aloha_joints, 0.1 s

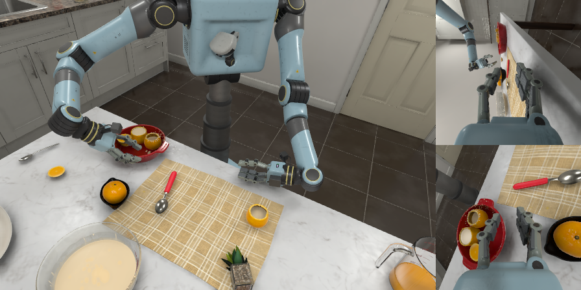R joints -4 64 95 -71 85 -64, 352 -387 851, -4 72 -70, 89 -29 -35, 34. L joints 48 -9 25 64 -109 -26, 450 -50 809, -55 -81 -17, 11 14 -98, 32. Torso joints 404. Camera 1028 -346 1454, -72 25 -65, 27 96 7
[0.834, -0.164, 0.432, 1.114, -1.911, -0.458, 0.31, -0.071, 1.113, 1.659, -1.234, 1.492, -1.114, 0.33, 0.404]

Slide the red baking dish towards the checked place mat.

[0.834, -0.164, 0.431, 1.113, -1.911, -0.459, 0.31, -0.103, 1.135, 1.654, -1.230, 1.525, -1.301, 0.33, 0.404]
